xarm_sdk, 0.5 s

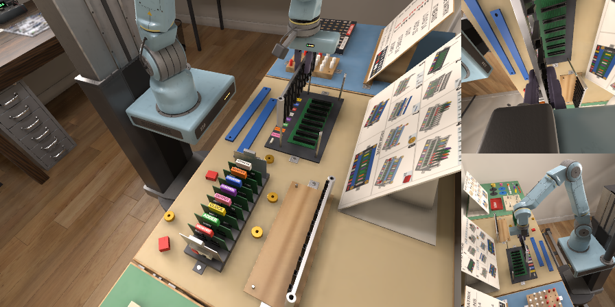R 479 32 197, 0 1 -100, 100 -1 0, 13. Base. Camera 629 -546 567, -37 53 -76, 88 46 -11
arm.set_servo_cartesian([478.7, 32.1, 197.2, 179.8, -0.4, 89.2])
arm.set_gripper_position(151)
base.move(0.0, 0.0, 0.0)

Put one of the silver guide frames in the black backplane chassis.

arm.set_servo_cartesian([472.0, 65.5, 187.4, 179.8, -0.5, 89.3])
arm.set_gripper_position(0)
